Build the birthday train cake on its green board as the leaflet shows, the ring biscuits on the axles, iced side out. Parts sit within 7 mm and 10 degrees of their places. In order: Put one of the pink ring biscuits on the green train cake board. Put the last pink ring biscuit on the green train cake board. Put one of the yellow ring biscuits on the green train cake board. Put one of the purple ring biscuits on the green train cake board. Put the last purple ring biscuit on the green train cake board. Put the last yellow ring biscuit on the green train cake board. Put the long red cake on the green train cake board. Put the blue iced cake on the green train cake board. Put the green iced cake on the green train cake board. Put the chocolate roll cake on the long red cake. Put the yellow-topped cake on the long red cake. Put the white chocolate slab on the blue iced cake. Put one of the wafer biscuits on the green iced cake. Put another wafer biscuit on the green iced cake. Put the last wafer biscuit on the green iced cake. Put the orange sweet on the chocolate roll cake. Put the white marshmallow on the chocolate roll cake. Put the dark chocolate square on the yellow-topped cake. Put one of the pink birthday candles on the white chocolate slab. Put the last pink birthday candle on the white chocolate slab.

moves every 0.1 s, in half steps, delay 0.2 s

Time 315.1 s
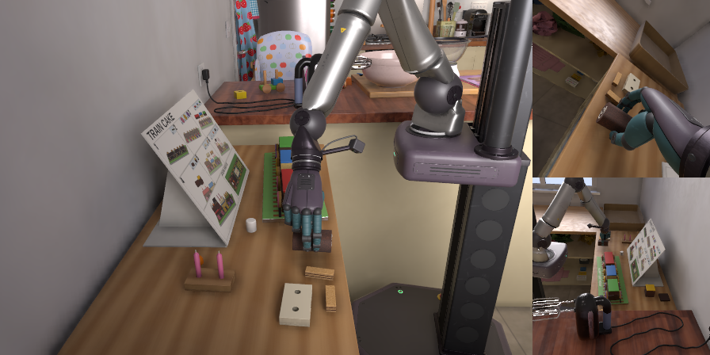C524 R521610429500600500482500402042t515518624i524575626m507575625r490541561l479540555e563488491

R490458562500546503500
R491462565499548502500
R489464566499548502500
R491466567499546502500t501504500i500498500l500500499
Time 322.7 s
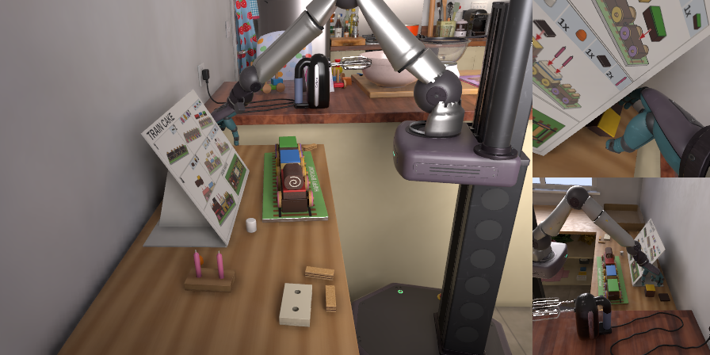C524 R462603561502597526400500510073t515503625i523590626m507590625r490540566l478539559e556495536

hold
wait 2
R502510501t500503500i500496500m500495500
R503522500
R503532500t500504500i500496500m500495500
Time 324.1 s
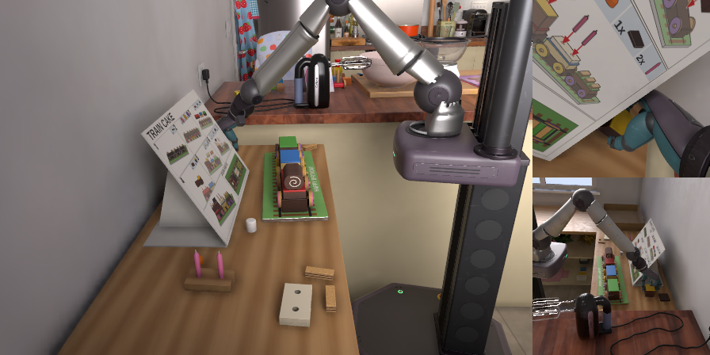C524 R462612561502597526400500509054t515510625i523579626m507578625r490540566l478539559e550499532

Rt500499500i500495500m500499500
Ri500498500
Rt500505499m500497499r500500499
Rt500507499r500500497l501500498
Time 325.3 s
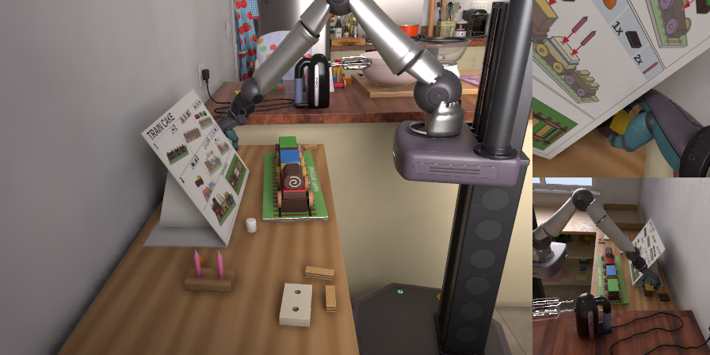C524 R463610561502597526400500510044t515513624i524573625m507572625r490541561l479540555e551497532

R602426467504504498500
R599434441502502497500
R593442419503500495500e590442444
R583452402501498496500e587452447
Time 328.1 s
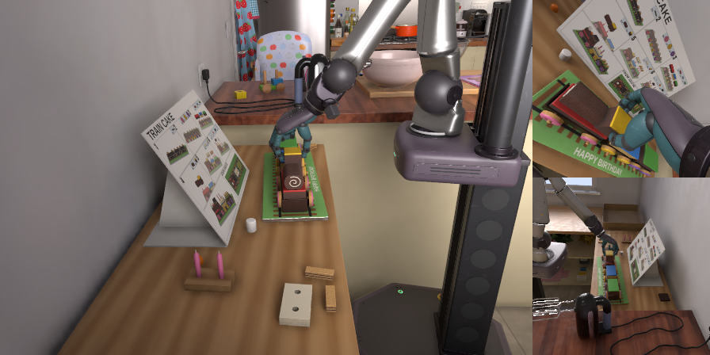C524 R514592499500596526400501499042t515515625i524572625m507571626r490541561l479540555e595472506

R502512501
hold
hold
hold
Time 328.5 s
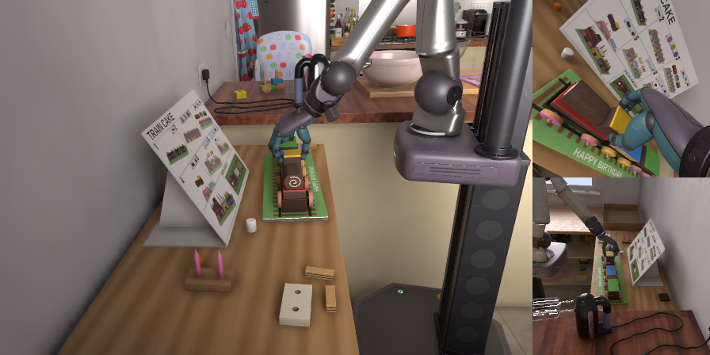C524 R514594499500596526400501497042t515515625i524572625m507571626r490541561l479540555e593473505

hold
hold
hold
hold
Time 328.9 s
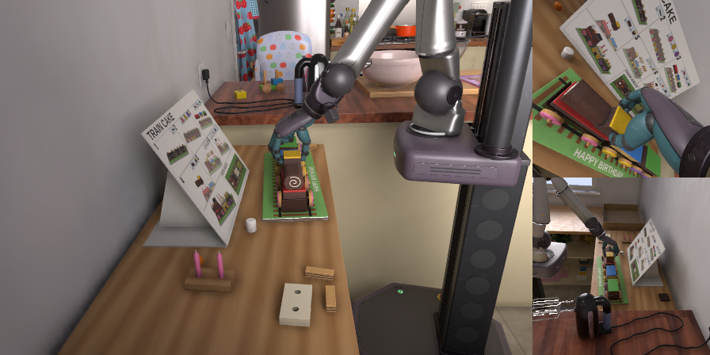C524 R514595499500596526400501497042t515515625i524572625m507571625r490541561l479540555e592473505

hold
hold
Rt500504500
Rt500502500i500499500m500499500
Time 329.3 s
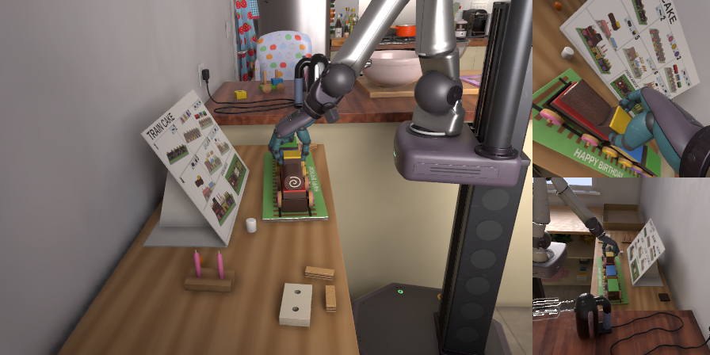C524 R514595499500596526400501497042t515515625i524572625m507571625r490541561l479540555e592473505

Rt500499500i500501500m500501500
Rt500497500i500503500m500503500
Rt500495500i500505500m500505500
Rt500492500i500510500m500512500r500500502l500500501
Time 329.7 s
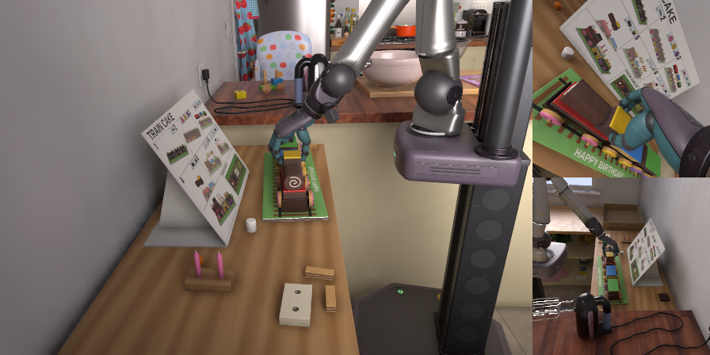C524 R514595499500596526400501497043t515514625i524572625m507571626r490541561l479540555e592473505

Rt500496500i500509500l500500502
Rt500500499r500500502
R502490501t500502500i500503500r500500502l500500502
R502468501r500500502
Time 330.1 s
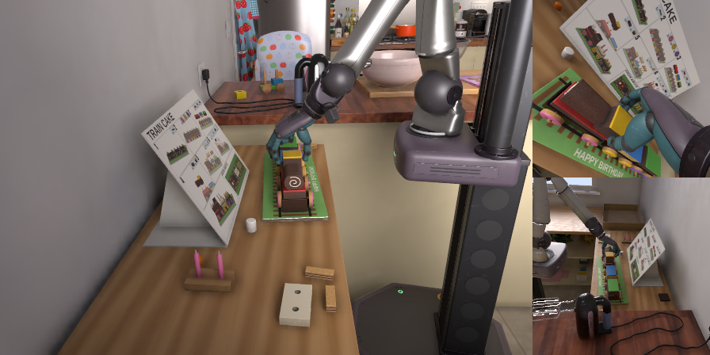C524 R514595499500596526400501497059t515507625i524581625m507582626r490541562l478540556e592473505

R500446493r500500502
R498440472498502503500l500499501
R495450442496504502500r500499501
R490470407493506503500
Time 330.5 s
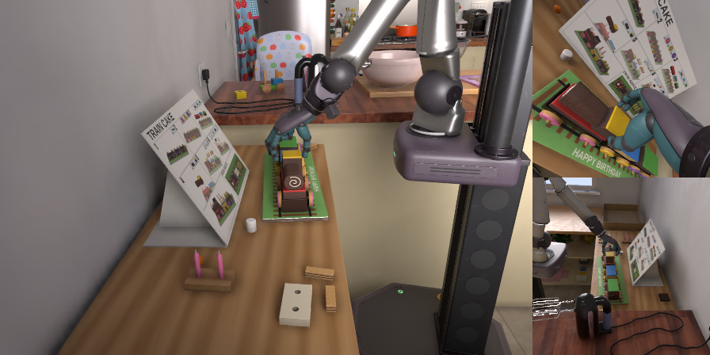C524 R514591499500596526400501497060t515509625i524584625m507584626r490541565l478540558e596472507

R489488381493506500500l501500501
R491506368491506499500l501500501
R493516362491506499500
R495526363491506499500
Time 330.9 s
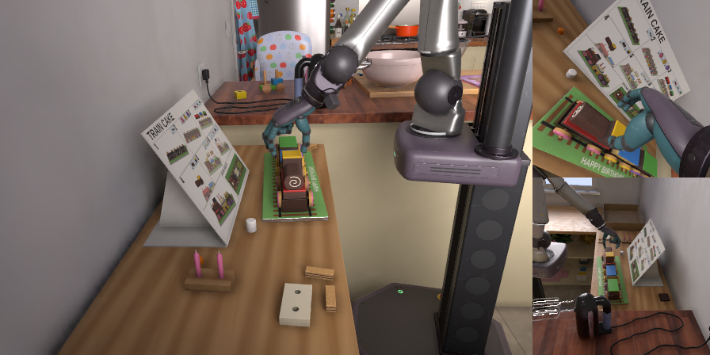C524 R512585486499597524400499500060t515509625i524584625m507584626r490540566l478539559e597472506

R495530363491506499500
R497534367491506499500
R498536366488506499500
R500536367490506500500
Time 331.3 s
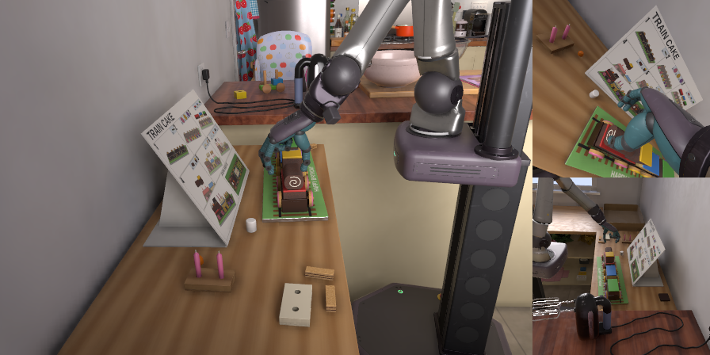C524 R510588463501598519400501503060t515509625i524584625m507584626r490540566l479539560e587476497

R502538366490506500500
R504538367490506500500
R504540367489506502500
R504540367489506502500e464560423
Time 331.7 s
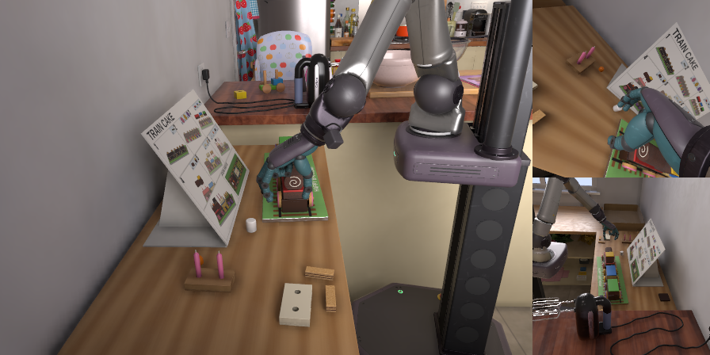C524 R509594440502599514400501507060t515509625i524584625m507584626r490540566l479539560e578482484

R506542369489506502500
R506542369489506502500
R508544373489506505500
R509544381489506505500
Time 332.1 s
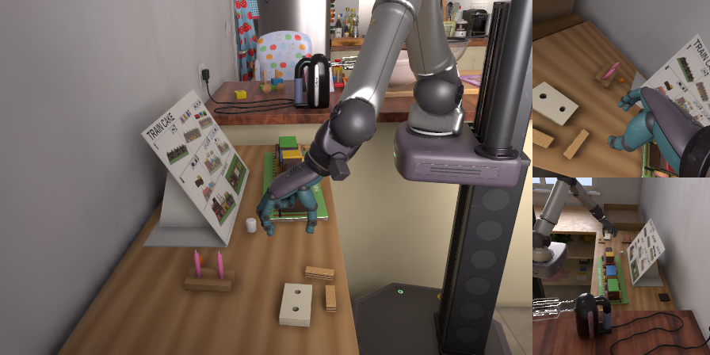C524 R510601418502600508401501511060t515509625i524584625m507584626r490540566l479539560e572492471

R509540395490504503500
R507534421492504501500
R504524446
R504514471496502502500
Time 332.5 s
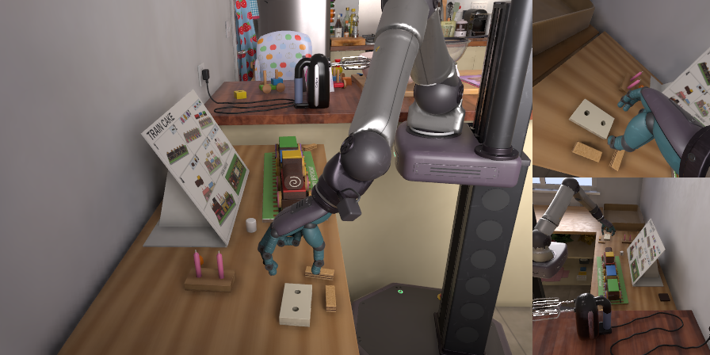C524 R510609397501600503401500514060t515509625i524584625m507584626r490540566l479539560e570504459

hold
hold
hold
hold
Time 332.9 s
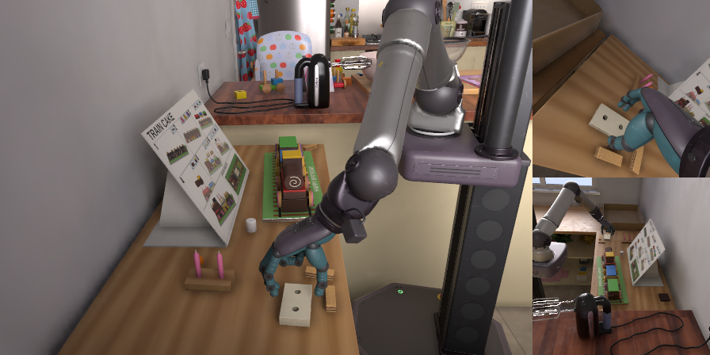C524 R511612390500600500401500515060t515509625i524584625m507584626r490540566l479539560e570509454

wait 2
R502510504
R502522504
R502532504
R500534503
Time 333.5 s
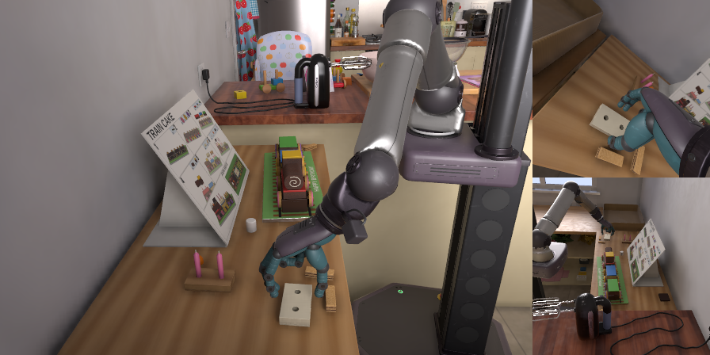C524 R511613390500600500401500515060t515509625i524584625m507584626r490540566l479539560e570509454

R500524503
hold
R502502501
hold
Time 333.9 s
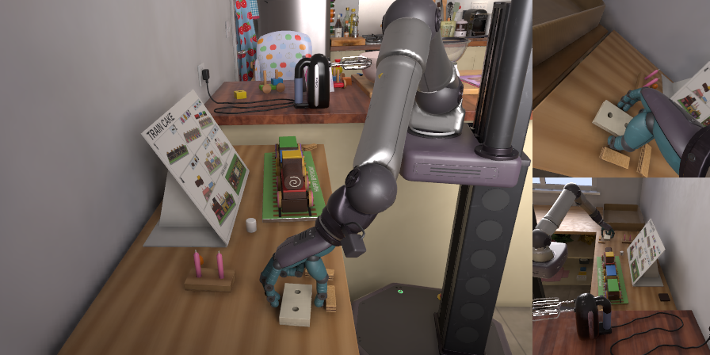C524 R510618390500600500401500515060t515509625i524584625m507584626r490540566l479539560e569512452

hold
Rt500504500i500495500m499495500
hold
Rt500504500i500495500m500495500
Rt500504500i500495500m500494500
Rt500504500i500495500m500494500
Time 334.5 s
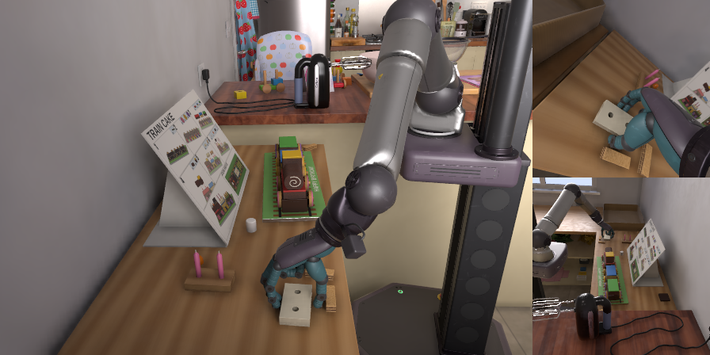C524 R510618390500600500401500515054t515512625i524581625m506581626r490540566l479539560e569512452

Rt500504500i500495500m500494500
Rt500502499i500499500m500499499
Rt500506499i500499500m500498499r500501498l500500498
Rr500500497
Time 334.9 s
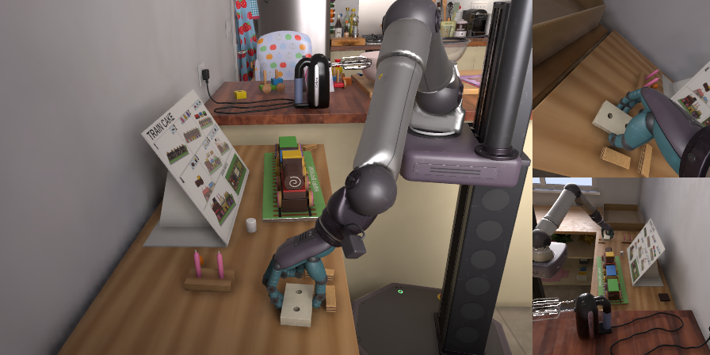C524 R510618390500600500401500515047t515514625i524576625m506575626r490540566l479539560e569512452

Rt500506500i500498500m500496500r500500497l501500497
Rr500500497
Rm500496499l501500498
R500486510499498502500
R498462523m500497499r500501498l500501498
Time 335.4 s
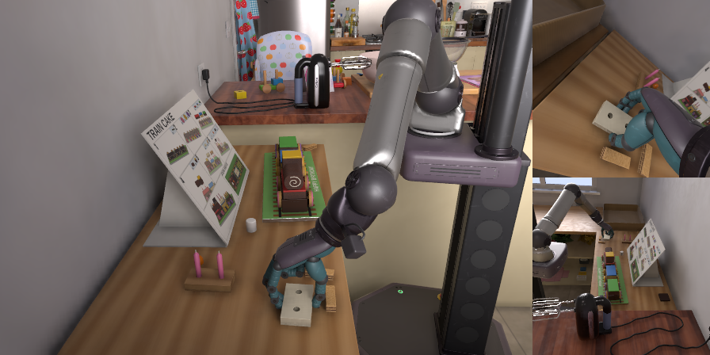C524 R510618390500600500401500515047t515514625i524576626m506576626r490540562l479539557e569512452

R493440547500496503500e503446544
R490428576500494503500
R488428599500494503500
R487434614
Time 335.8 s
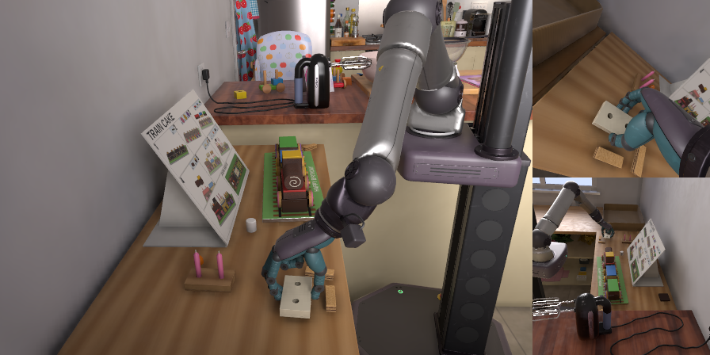C524 R510614393499600500401499514047t515514625i524576626m506576626r490541560l479540554e570507455

R489440622502496501500
R489444625502496501500
R489446628
R489448628500496503500
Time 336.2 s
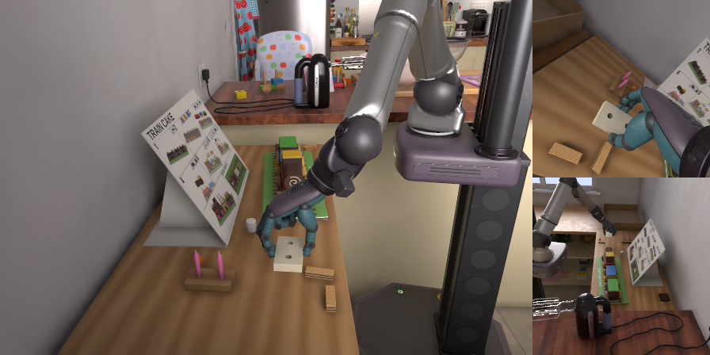C524 R508603410498600500401498511047t515514625i524576626m506576626r490541560l479540554e573494468

R491450629502498504500
R491452629502498504500
R494454629501498506500
R495456630501496506500
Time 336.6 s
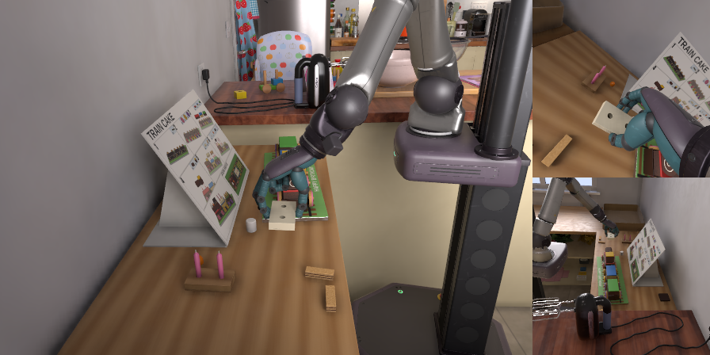C524 R506595431496600500400496509047t515514625i524576626m506576626r490541560l479540554e578484481

R499460632
R500462633501498506500
R502466632501498506500
R503468633501498506500
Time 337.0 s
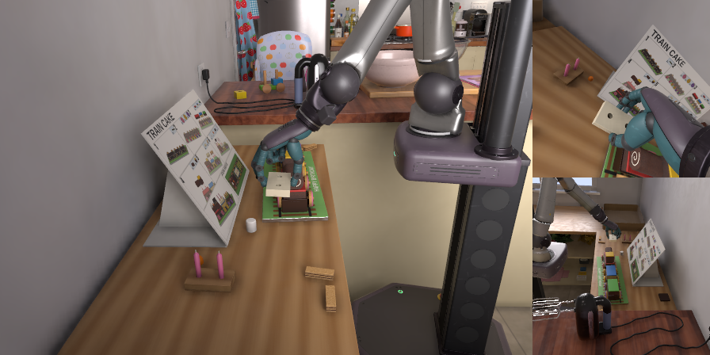C524 R505587453493600501400493507047t515514625i524576626m506576626r490541560l479540554e586477494

R503470633501498506500
R504472636501500506500
R506478635500500507500t501506499i499497499
R511484636
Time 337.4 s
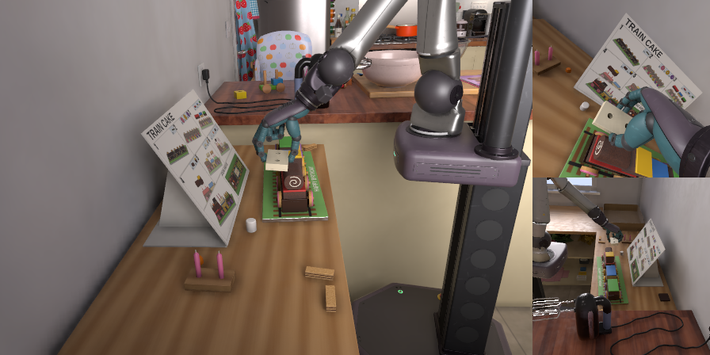C524 R505582475490600501401490506047t515514625i524576626m506576626r490541560l479540554e595473504

R514494635499500504500
R516504635500498503500
R522520631501498498500
R526538625502496494500
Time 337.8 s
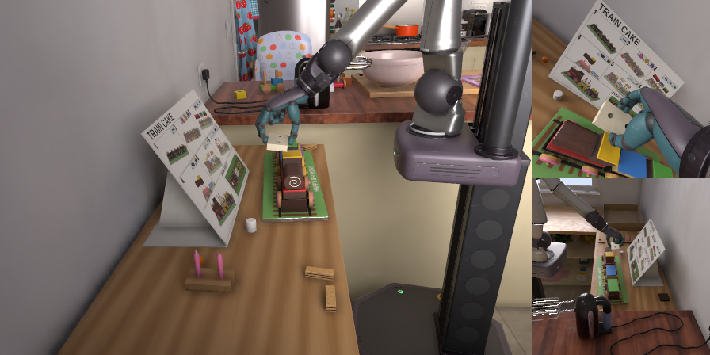C524 R506579497487599501401487506046t515514624i523576625m506576626r490541560l479540554e603471510

R529556610501496488500
R531572591500494483500e432510485
R529572565500496483500
R524564542499496484500
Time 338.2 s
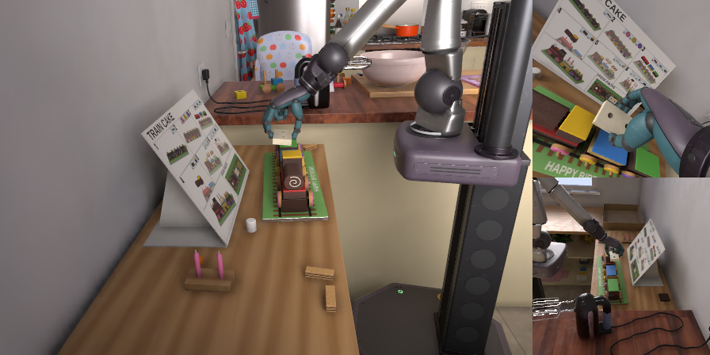C524 R510585518490599501401490504046t516514624i523576625m506576626r490541560l479540554e602471511

R516544522500496490500
R510524510
hold
hold
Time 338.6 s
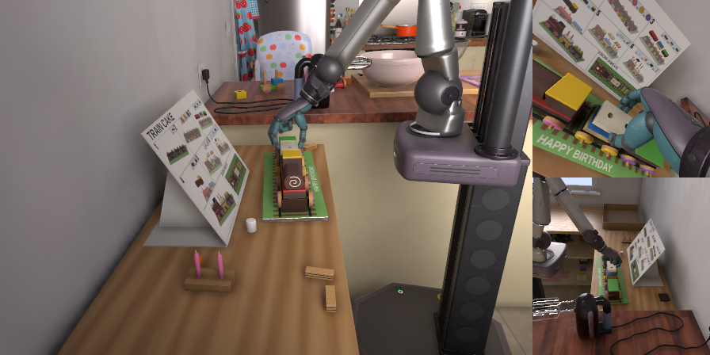C524 R514595526498600500400498501046t516514624i523576625m506576626r490541560l479540554e591473509

hold
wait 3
R500504500501500498500
R499508502502498497500
R499512502
